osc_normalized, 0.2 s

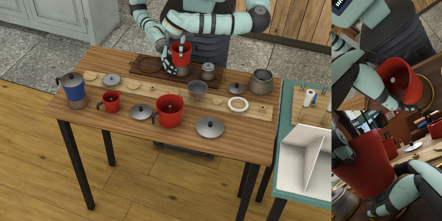R 375 12 839, 24 93 -28, 97 -25 0, 70, tips 13 -2 104, 18 79 106, 3 83 105. L 375 12 929, 0 6 -100, 97 26 1, 81, tips 13 13 102, 18 -91 103, 3 -92 104. Base. Camera 1501 292 1788, -66 -20 -73, -28 96 -1

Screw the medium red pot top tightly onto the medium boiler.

[0.000, 0.000, 0.000, 0.000, 0.000, 0.000, -0.38, 0.000, 0.000, 0.000, 0.000, 0.000, 0.000, 0.000, 0.000, 0.000, 0.000, -0.001, 0.015, -0.014, 0.002, 0.000, -1.00, 0.000, 0.000, 0.000, 0.000, 0.000, 0.000, 0.000, 0.000, 0.000, 0.000, 0.000, 0.000]
